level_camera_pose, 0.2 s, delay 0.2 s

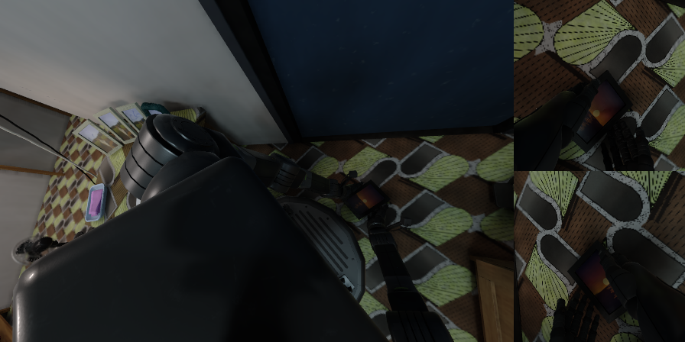R 146 917 38, -41 43 81, 57 81 -14, 30, tips 55 104 74, 27 143 97, 5 154 101, -17 145 97, -40 123 85. L 141 919 40, 67 44 -59, 0 -80 -59, 29, tips 56 -104 74, 27 -143 97, 4 -153 102, -17 -144 99, -40 -122 85. Base. Head 55 60. Camera 1011, -38 90 22, 92 39 0
R536729259459543581557581486030t500500500i500500500m500500500r500500500l500500500 L535730260567544441500420441029t500500500i500500500m500500500r500500500l500500500 B500500500 E500500

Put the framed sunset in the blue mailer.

R538729258459542581557581486029t501500500m499498503l500500499 L536729259567544440500419441030i499500500r500498495
